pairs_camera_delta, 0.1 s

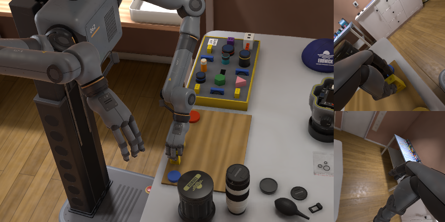R -109 64 1280, 7 72 69, 64 50 -59, 96, tips 17 -13 122, 29 106 123, 6 107 125, -18 107 121. L 28 159 1940, 7 72 69, 31 -67 68, 15, tips 17 -30 123, 25 -62 125, 6 -61 125, -13 -40 65. Base. Camera 1517, -7 -72 -69

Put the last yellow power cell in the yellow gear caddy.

R: position x=+0 y=+0 z=+0 | L: position x=+0 y=-2 z=-2 grip=-15 thumb thumb_x=+1 thumb_y=-15 thumb_z=-4 index index_x=-1 index_y=+7 index_z=-3 middle middle_x=+0 middle_y=+7 middle_z=-3 ring ring_x=+0 ring_y=+0 ring_z=-3 | base forward=+0 left=+0 turn_left=+0.0
